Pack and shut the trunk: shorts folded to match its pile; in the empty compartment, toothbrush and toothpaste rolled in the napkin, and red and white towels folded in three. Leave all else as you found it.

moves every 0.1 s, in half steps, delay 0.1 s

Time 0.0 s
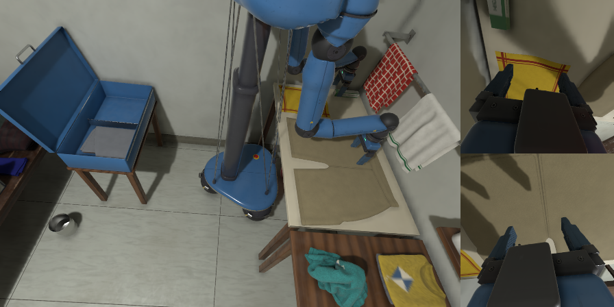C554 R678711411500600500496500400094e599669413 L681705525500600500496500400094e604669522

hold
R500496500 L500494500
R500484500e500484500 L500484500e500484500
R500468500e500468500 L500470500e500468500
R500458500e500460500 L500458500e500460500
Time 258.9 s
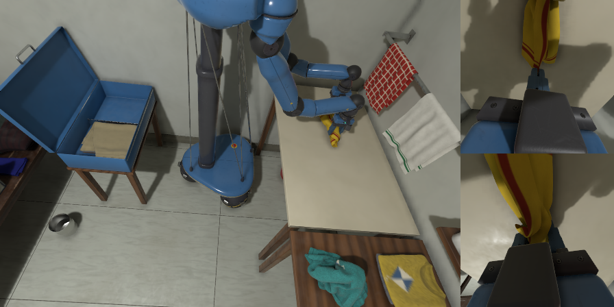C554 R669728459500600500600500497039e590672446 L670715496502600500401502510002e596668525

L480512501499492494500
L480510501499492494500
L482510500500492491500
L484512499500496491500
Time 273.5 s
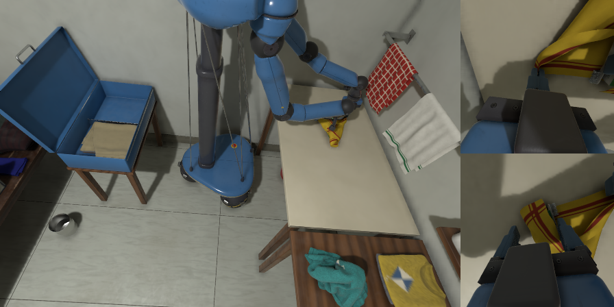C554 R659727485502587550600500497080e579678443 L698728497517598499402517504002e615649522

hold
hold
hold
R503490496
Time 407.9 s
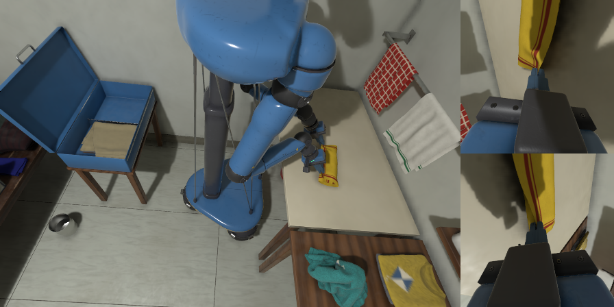C554 R636723393566574483571432482002e528681362 L646723436566573483429568518002e545685496

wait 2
R498500501499500498512 L500498500500500500512
hold
R500500500500500500500 L500500500
hold
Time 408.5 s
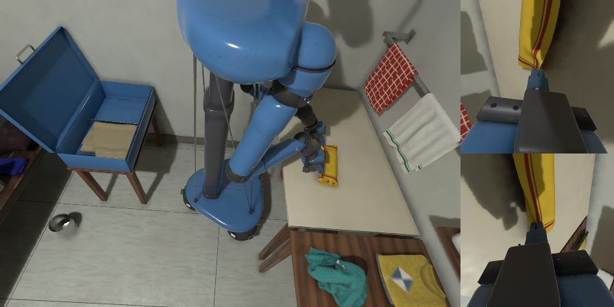C554 R635723393566573483571432483002e528681362 L646723436566573483429568518008e545685496

hold
hold
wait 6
R495498503 L494500501
R487498504501500502500 L487500502501500502500
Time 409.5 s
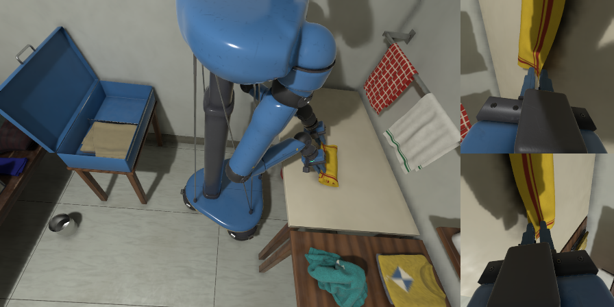C554 R635723393566573483571432482014e528681362 L646723436566573483429568518014e544685496

R484500504 L484498504
R484500504502500504500 L484498504501500502500
R484498504503500505500 L484498504501500506500
R484498504502500508500 L482498504502500508500
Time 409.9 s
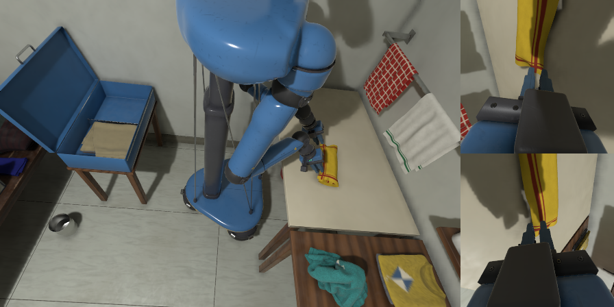C554 R632723394565574484572433482014e527680360 L643723437565574483428567518014e543684498

R482498504502500508500 L482496504502500508500
R484496504502500508500 L484496504503500510500
R490490503502500513500 L490492503504500512500
R495484503503500514500 L496484502504500513500
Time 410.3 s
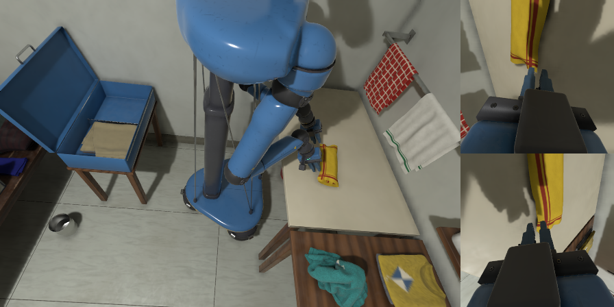C554 R628722395559579485577439481014e527680360 L639722438559579485423561519014e543684498

R498482501505500515500 L498482501504500516500
R498482501505500515500 L498482501504500516500
R498482501503500514500 L498482501504500513500
R498482501502500513500 L498482501504500513500
